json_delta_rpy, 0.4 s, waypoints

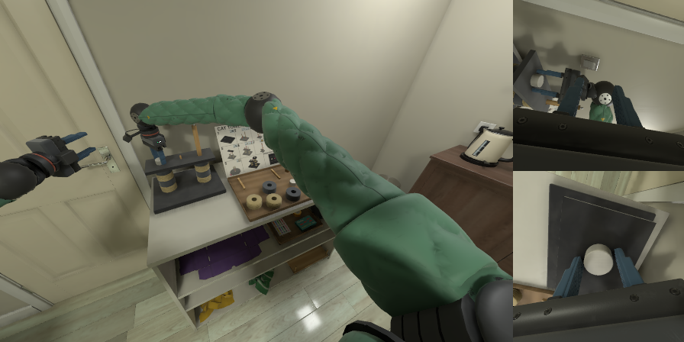R 949 126 1055, 0 0 -100, 85 53 0, 48. L 840 297 1220, 90 -43 0, 0 0 100, 44. Base. Head -22 34. Camera 147 -28 1467, 76 -32 -57, -38 -93 1

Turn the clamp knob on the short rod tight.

{"right": {"position": {"x": -0.6, "y": 0.1, "z": 0.5}, "rotation": {"roll": -0.1, "pitch": 0.0, "yaw": 0.4}, "grip": 0.08}, "left": {"position": {"x": -0.1, "y": 0.2, "z": 0.1}}, "base": {"forward": 0.0, "left": -0.1, "turn_left": 0.0}, "head": {"pan": 0.1, "tilt": 0.0}}
